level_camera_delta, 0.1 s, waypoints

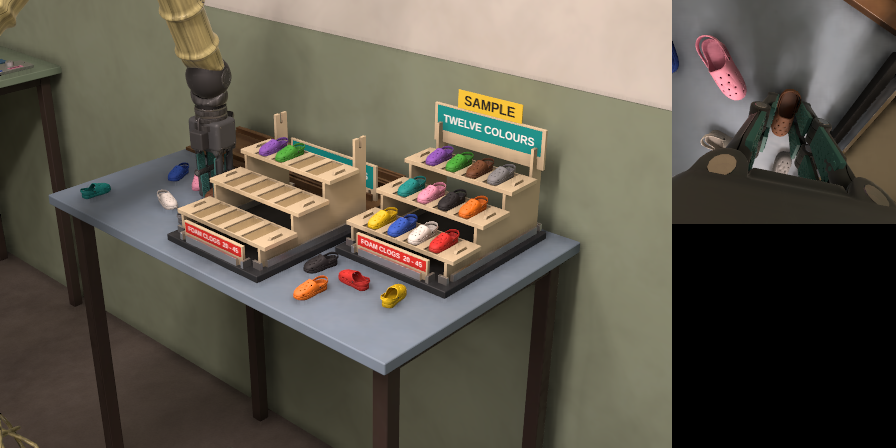R -254 764 1803, 0 100 0, 81 0 -59, 26. Base. Camera 793, -1 43 90, 100 2 0

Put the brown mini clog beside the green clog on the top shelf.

R500453500500499500497 B500500500
